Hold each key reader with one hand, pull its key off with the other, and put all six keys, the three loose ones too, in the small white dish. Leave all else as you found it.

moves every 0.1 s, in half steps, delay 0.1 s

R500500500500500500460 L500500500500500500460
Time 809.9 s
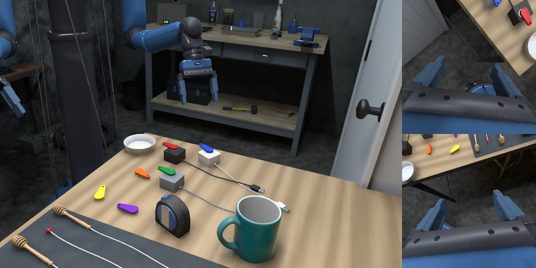C526 R392585414557577472454501411094e345561507 L505596490517589458405503468094e440562569

R518488500500500500460 L499488490499504498500
R546470498499498498460 L498470476496508498500
R573460496 L497460456492514499500
R593462495497498497460 L495456439489522499500
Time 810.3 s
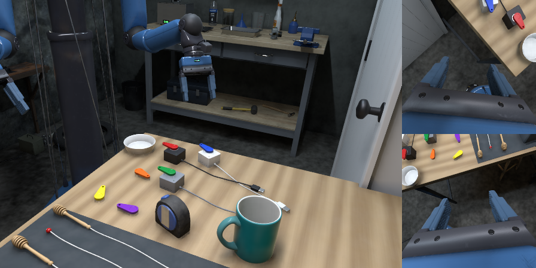C526 R401580414557577472455501411064e347560503 L505591485516588454404503473064e442562566

R604466496499498496468 L495458429489526499500
R607470496499498496500 L492462423487526500500
R605470495497498497500 L494464421486528502500
R605470495497498497500 L494464421484528500500
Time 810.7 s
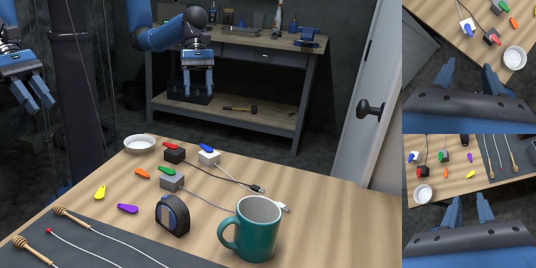C526 R424573413559575472456501410032e355557496 L504582468506583444400502493054e450560557

R605472495499498496500 L492466423484528500500
R605474497499498496500 L492466423486528502500
R607474496496496495500 L494466421487526503500
R605474495 L494468421487526503500
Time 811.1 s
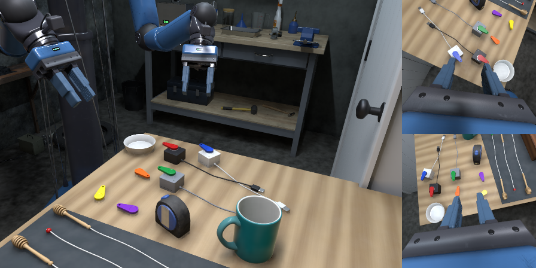C526 R448567412562573472458500409032e367552489 L502575451492577436401501514054e459556546

R605476495499498496500 L494470421485528504500
R605476495499498496500 L494470421485528504500
R607476496497498497500 L495470423487528506500
R605476495496498495500 L494470424487526506500
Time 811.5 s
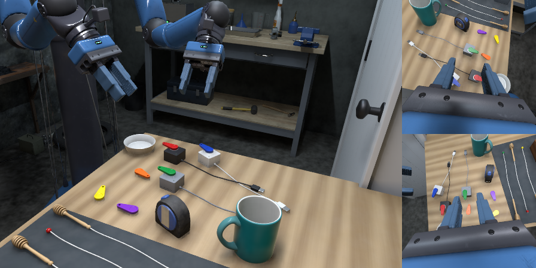C526 R472562411564572472459500409032e381544482 L501568433475569432406500534054e468549533

R598478495 L496474430488524505500
R586482496497498497500 L497478440491522505500
R557486496 L496486461493514504500
R523494499 L498494486
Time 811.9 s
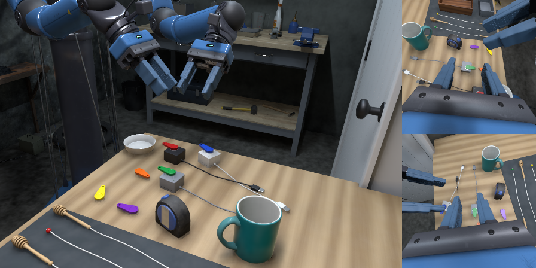C526 R490559410566570472461500408032e392534478 L500564420462563432413500549054e475540523

hold
L498496501500500500500
L498498501
R499500498
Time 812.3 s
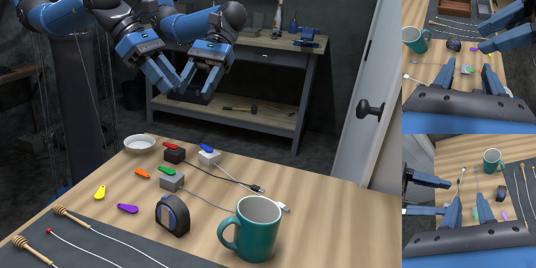C526 R491558411566570472461500408032e393534478 L500564420462563432413500549054e475540522

hold
hold
R500500497
hold
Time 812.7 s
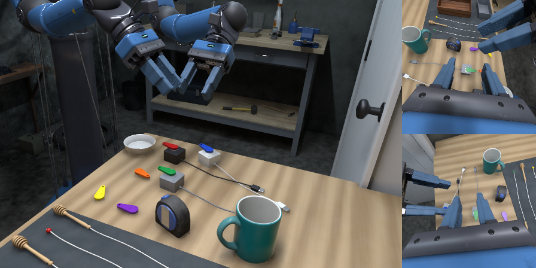C526 R491559410566570472461500408032e393533478 L500564420462563432413500549054e475540522

hold
L501500502
hold
hold
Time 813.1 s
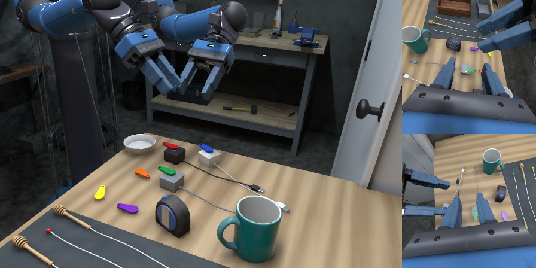C526 R491559410566570472461500408032e393533478 L500564420462563432413500549054e475540522

R500506500e500508500 L500506500e500508500
R500518500e500520500 L500518500e500520500
R500532500e500532500 L499530498e500532500
R500542500e500540500 L499540498e500540500
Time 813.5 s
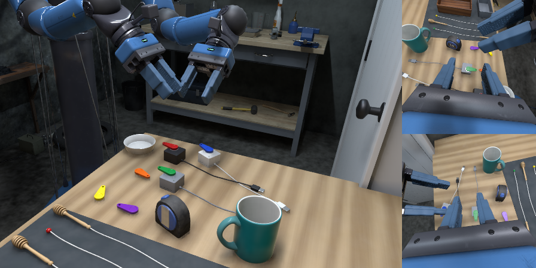C526 R491563410566570472461500408032e393537478 L500568420462563432413500549054e475544522

R500550500e498544501 L500552500e498544501
R500552500e498544501 L500554500e498544501
R500544500e498542501 L498546501e498542501
R498540501e500540500 L498540501e498542501
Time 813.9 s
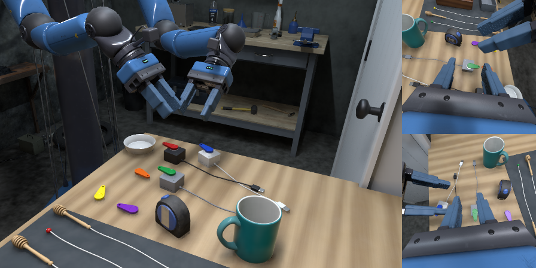C526 R491574410566570472461500408032e392547478 L500579420462563432413500549054e475553523

R498538501e500540500 L500538503e500540500
R500536500e500540500 L501536502e500540500
R500538500e500540500 L500536500e500542500
R500538500e500542500 L500538500e500542500
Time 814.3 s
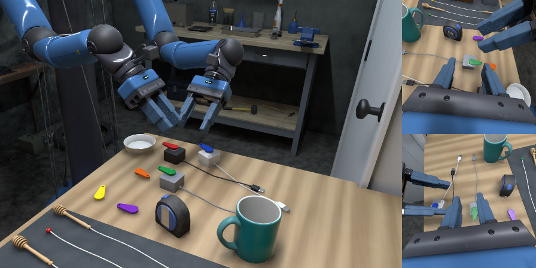C526 R491582410566570472461500408032e392556478 L500588420462563432413500549054e475562523

R500542500e500542500 L500542500e500542500
R500540500e500542500 L500542500e500542500
R498542501e500542500 L498540501e500542500
R498542501e500542500 L498540501e498542501
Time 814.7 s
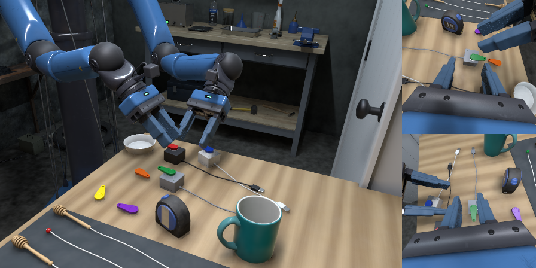C526 R491592410566570472461500408032e392565478 L500597420462563432413500549054e475571523

R500538500e500540500 L500538500e500540500
R500530500e502538499 L500532500e502540499
R500516500e502530499 L500518500e502530499
hold
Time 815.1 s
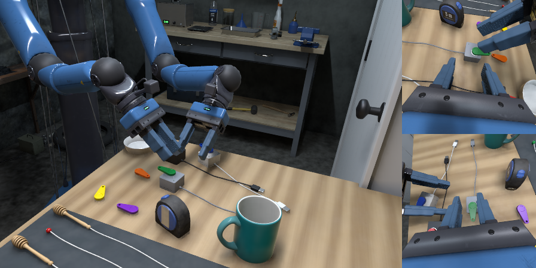C526 R491599410566570472461500408032e393573478 L500604420462563432413500549054e475580522

hold
hold
hold
hold
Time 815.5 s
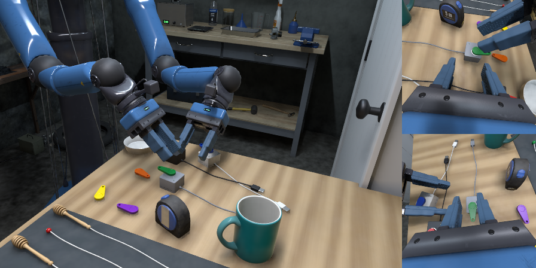C526 R491598410566570471461500408032e393573478 L500604420462563432413500549054e475580522

R496506501502506499500 L493506501
R490510501502512499500 L488510502
R487512503500514500500 L488512502
R488512502500514500500 L489514499
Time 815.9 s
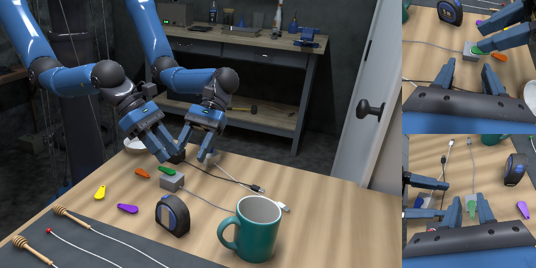C526 R489600410564569467454500411032e392576480 L499605420462563432413500549054e474581523

R496512501 L484526487
R503510497 L481536474
R505512496 L483536470
R505510496 L487528475
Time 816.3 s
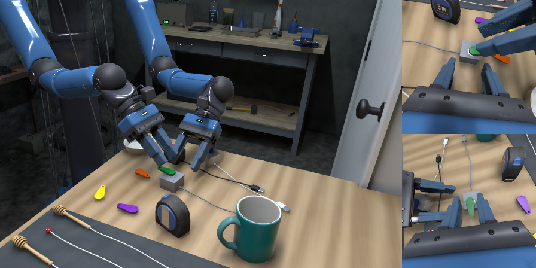C526 R489603410563570465451501413032e391576481 L495612415462563432413500549054e472580521

R504508499 L489518481
R504506499 L492510488499500498480
R504508499 L496506495
R504508499 L499504498500500500500
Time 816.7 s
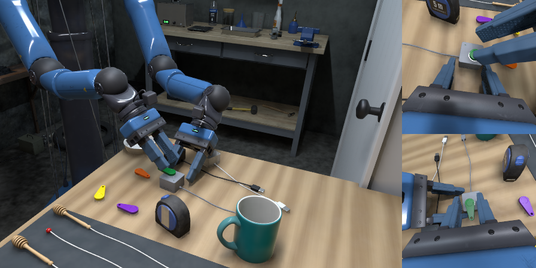C526 R490605409563570465451501413032e392575480 L493615412462563432413500549052e472579519

hold
hold
R500500500
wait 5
R498500501
R500498503
hold
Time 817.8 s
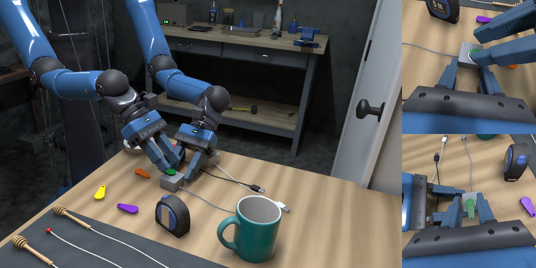C526 R490605409563570465451501413032e392575480 L493615412462563432413500549044e472579519

hold
R500500500
R500502500499500498500
R503508497494496492500
R506514495491492486500
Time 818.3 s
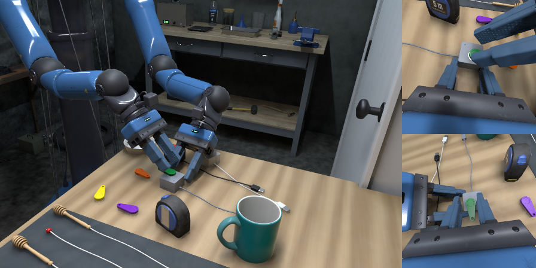C526 R490606409564568465452500412032e391576481 L493615412462563432413500549044e472579519

R506514495493492485500
R505510496495496488500
R500506497498498494500
hold
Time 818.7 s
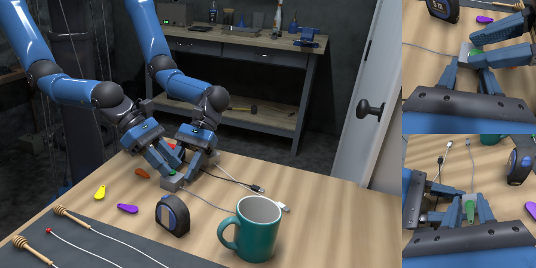C526 R492608408571561465456500410032e389578481 L493615412462563432413500549044e472579519

hold
R500500500500500500479
hold
hold
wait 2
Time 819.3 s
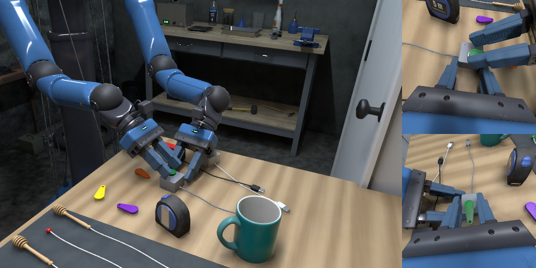C526 R492608408572560465456500410021e389578481 L493615412462563432413500549044e472579519

hold
R500498500498500501490
R498494501500500500490
R498486501
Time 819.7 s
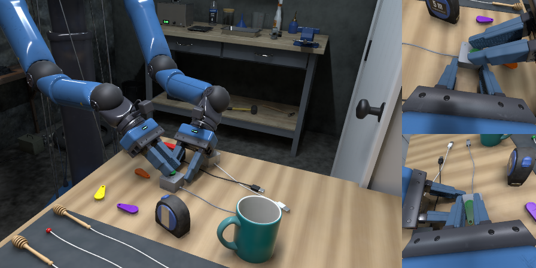C526 R491608408572560465456500410020e389578481 L493615412462563432413500549044e472579519

R496478501500500500500
R496470501
R497480503
hold
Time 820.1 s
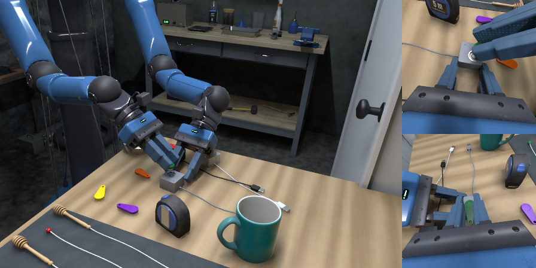C526 R491603409572560465456500410020e389579481 L493615412462563432413500549044e472579519

hold
R500500500
R494500502 L500500500500500500510
R470498517
R446498535500498500500
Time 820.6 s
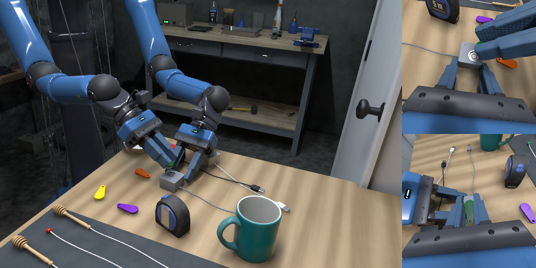C526 R488603410572560465456500410020e386581483 L494616412462563432413500549050e472579519

R429498552501496502500
R421498567503494503500
R425498579501490504500 L498498501
R433498585501488504500
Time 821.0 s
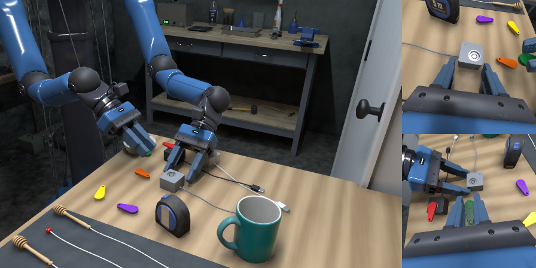C526 R472603424572562468460500408020e373592493 L493616412462563432413500549054e472579519

R445498593502486506500
R461502593504482507500
R495510572504482507500
R525518545502486506500
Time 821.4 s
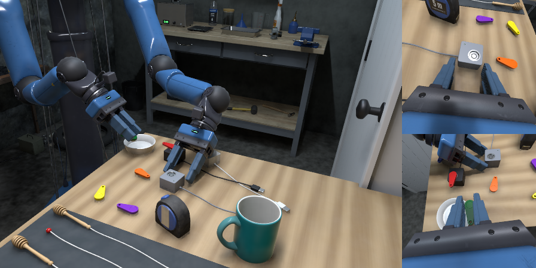C526 R464603442572566478471500404020e365597502 L493616412462563432413500549054e472579519

R528512521
R511504507501498502500
hold
hold
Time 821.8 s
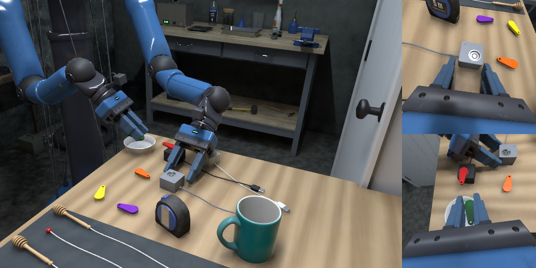C526 R467605445572567481474500404020e367597502 L494616412462563432413500549054e472579519

hold
R500500500
hold
L498498501
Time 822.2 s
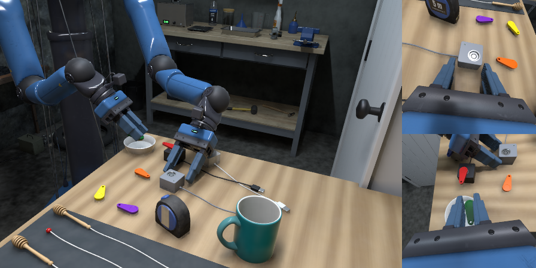C526 R467605445572567481474500404020e367597502 L493616412462563432413500549054e472579519

L498498501
hold
hold
R500510500
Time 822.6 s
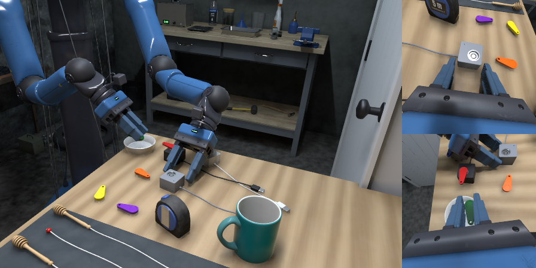C526 R467605445572567481474500404020e367597502 L493615412462563432413500549054e472579519

R502520499
R502520499
R500514500500500500510
R500506500500500500507
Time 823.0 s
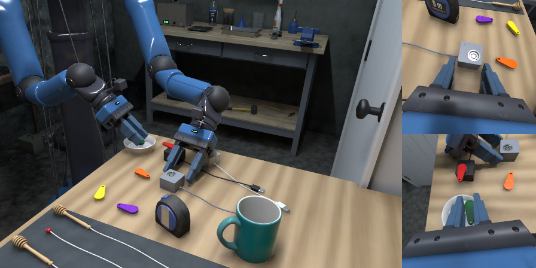C526 R467609444572567481474500404020e366597503 L493615412462563432413500549054e472579519

hold
hold
hold
hold
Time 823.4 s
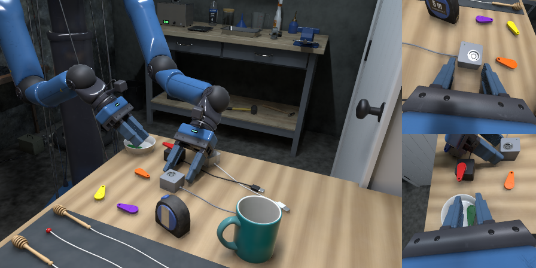C526 R467609444572567481474500404027e366597503 L493615412462563432413500549054e472579519

hold
hold
R501484502 L506486513
R506466500500500500505 L515468527
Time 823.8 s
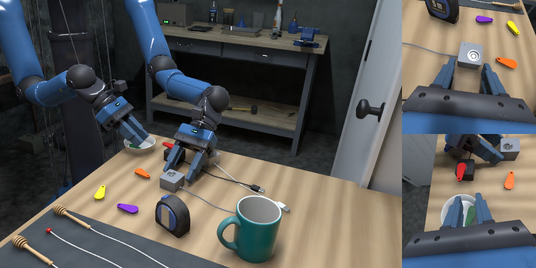C526 R467608444572567481474500404027e367597502 L494614413462563432413500549054e472579520

R527454498 L525450536500502500500
R551452496 L533440543502504499500
R573460493500500503500 L546450555503506500500
R582472491500502503500 L557466564503508500500
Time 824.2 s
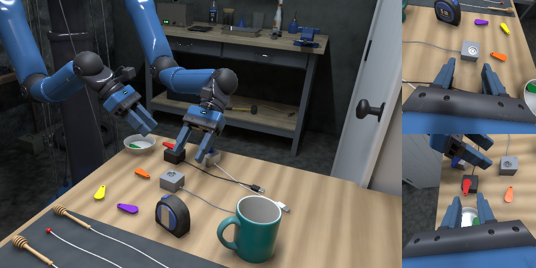C526 R477598444571568481474500404032e377592497 L501603423461564434414500551054e475580524

R587480492 L563482572502510499500
R587486492501502502500 L565492574502512499500
R587492492 L565502574503510500500
R584496491501502502500 L559510570503510500500
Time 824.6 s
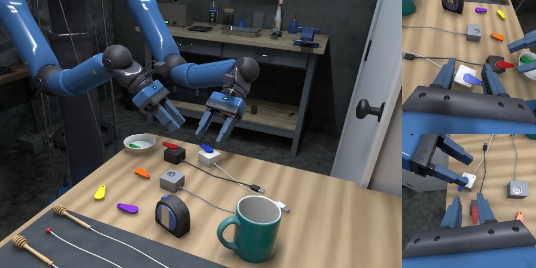C526 R497595442570569480473500404032e391582492 L515601439456565437418500557054e483579529

R574504492 L549522558502508499500
R557510493 L537530544502506499500
R530510495 L519520523
R507504499 L505506506
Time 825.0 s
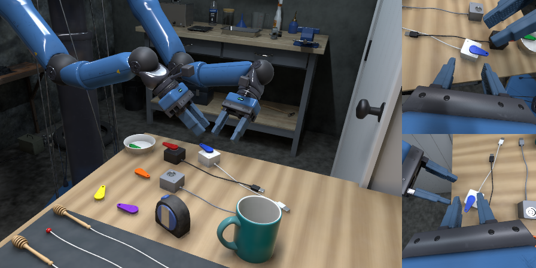C526 R510597440569569480472500404032e401574490 L523606449454565440421500561054e488578532

hold
hold
R500500500498500501500 L500498500
hold
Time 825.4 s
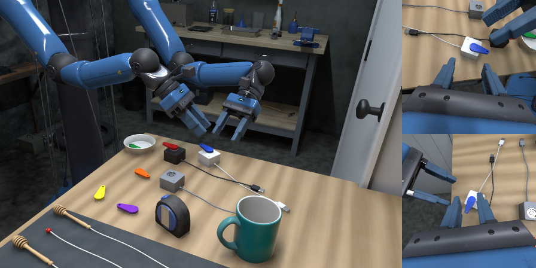C526 R509597440569569480472500404032e400574490 L523606449454566440421500561054e487578532

hold
hold
L500498500
hold
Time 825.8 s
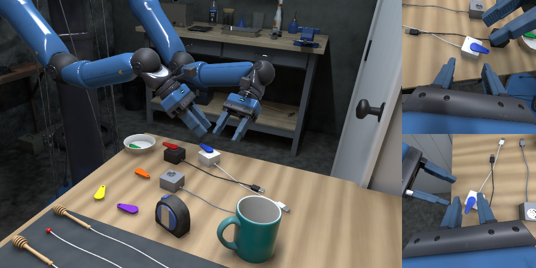C526 R510597440569570480472500404032e401574490 L523606449454566440421500561054e488578532

hold
hold
L502500496500510500500
L502500490500522500500
L502500487500526500500
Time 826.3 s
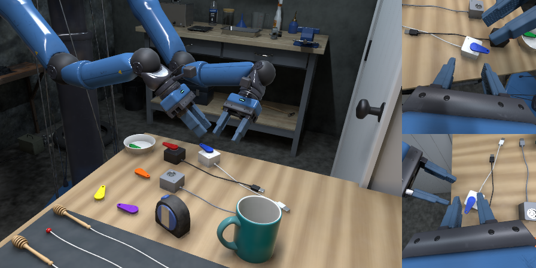C526 R510597440569569480472500404032e401574490 L524606448451565443424500565054e491574530

L500504487500524500500
L489516483500514500500
L476530478
L472534479
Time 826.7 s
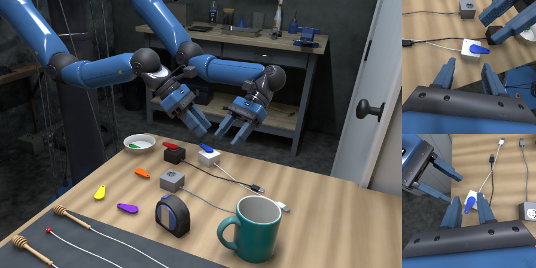C526 R510597440569570480472500404032e401574490 L522609445443565450434500575054e494567524

L477528482
L484520487
L488512489500500500480
L493506495
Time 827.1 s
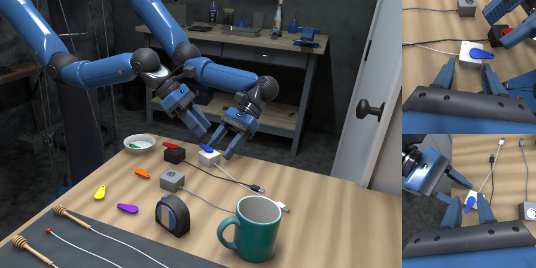C526 R510597440569570480472500404032e401574490 L518615441443565450434500575054e492568523

L499502498
hold
hold
hold
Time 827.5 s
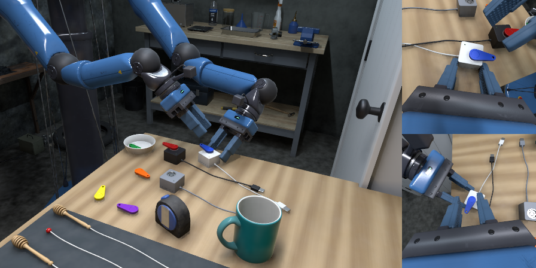C526 R510597440569569480472500404032e401574490 L517615440443565450434500575044e492568523

hold
hold
hold
L498500501
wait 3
L498494501500496500500
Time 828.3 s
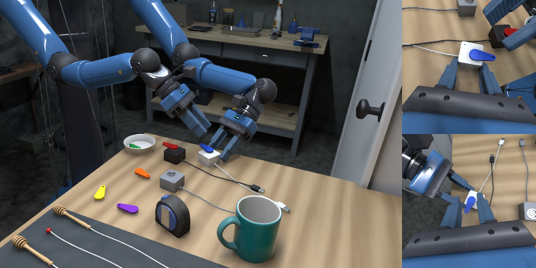C526 R510597440569569480472500404032e401574490 L517615440443565450434500575044e491568523

R500500500500502497500 L497488500500492500500
R499500498499502496500 L496488501499486498500
R499500498498500494500 L494492502499482498500
R500502500498502494500 L495496504500476500500
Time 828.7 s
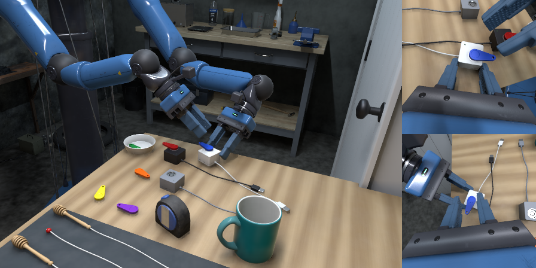C526 R510597440571567479471500404032e400575490 L517614441449566445427500568044e487575527

R500504500499502493500 L497498503500472500500
R500504500498502491500 L495500504500472500500
R500504497496502493500 L494498502498472501500
R500502497498502494500 L494498502498474501500
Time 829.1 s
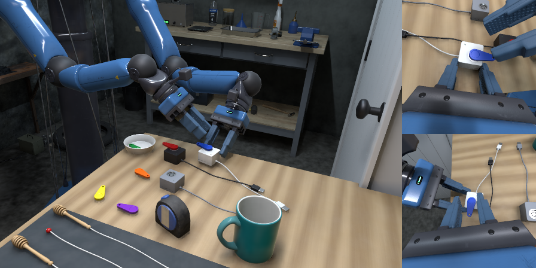C526 R510598440574563476470500405032e398577491 L516613441462566435414500551044e479584533

R499502498498502494500 L495498504500478500500
L497498503500484500500
R500500500500500497500 L498500501500490500500
hold
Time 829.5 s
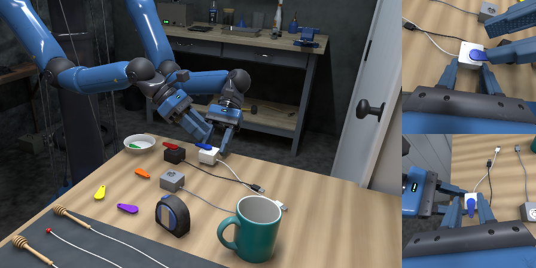C526 R510599439576561475469500405032e397578492 L515613442471566431408500539044e475588536

hold
hold
R507514499
R516528497
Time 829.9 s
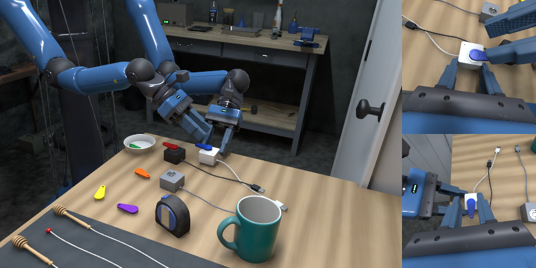C526 R510600439576560475469500405032e397578492 L515613442471566431408500539044e475588536

R517528496
R513524494
R509518495
R506510498499500498500
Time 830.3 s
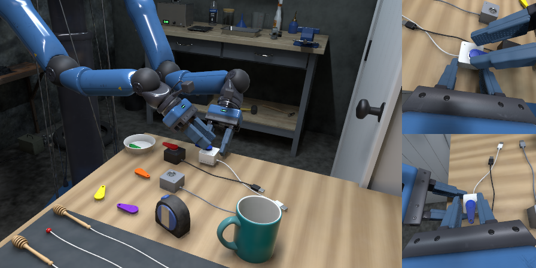C526 R514606438576561476469500405032e399575491 L515613442471566431408500539044e475588536

hold
hold
R500500500500500500479
hold
hold
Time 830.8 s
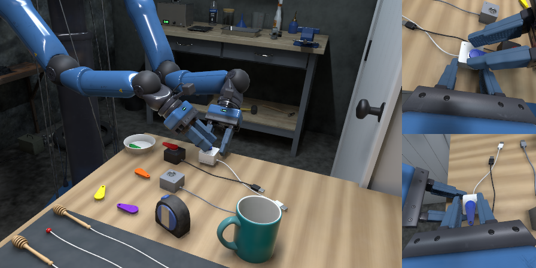C526 R514606438576560475469500405032e399575491 L515613442471566431408500539044e475588536

hold
hold
R498500501
R498498501500500500490
R498494501
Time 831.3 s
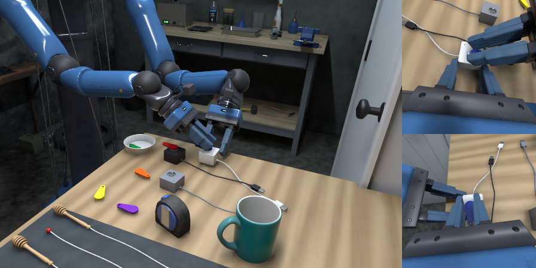C526 R514606438576560475469500405020e399575491 L515613442471566431408500539044e475588536

R497486503
R494476502
R494468502
R497478500
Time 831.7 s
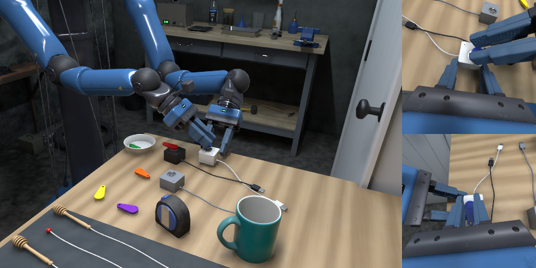C526 R513603438576560475469500405020e399576491 L515613442471566431408500539044e475588536

hold
R500498500
hold
R494500502
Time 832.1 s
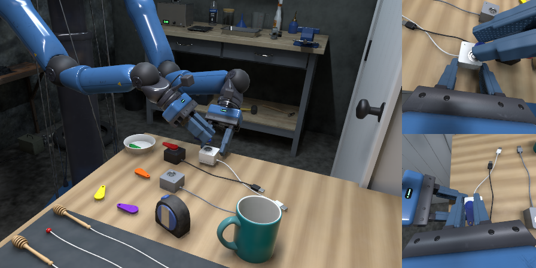C526 R513601438576560475469500405020e399576491 L515613442471566431408500539044e475588536

R474500506500500503500 L500498500500504500500
R449498514501498504500 L500498500500508500500
R429500518501496504500 L502498499500514500500
R419500522501496504500 L502498499500520500500
